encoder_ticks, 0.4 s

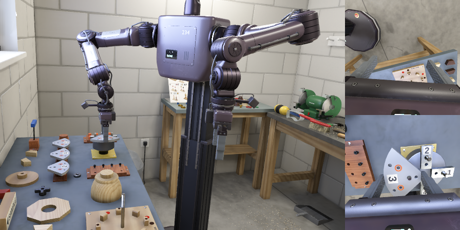R joints 76 60 -112 119 -62 -22 0, 330 -236 108, 0 0 -100, -58 -81 0, 78. L joints 120 68 -133 105 -73 6 66, 439 380 253, 0 0 -100, 84 54 1, 110. Torso joints 916. Base. Camera 1192 745 552, -79 -56 -25, -59 80 7
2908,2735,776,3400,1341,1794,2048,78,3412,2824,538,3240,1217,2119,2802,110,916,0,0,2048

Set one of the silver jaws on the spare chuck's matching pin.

2907,2734,775,3399,1343,1792,2047,96,3413,2824,538,3241,1217,2119,2802,110,915,0,0,2048
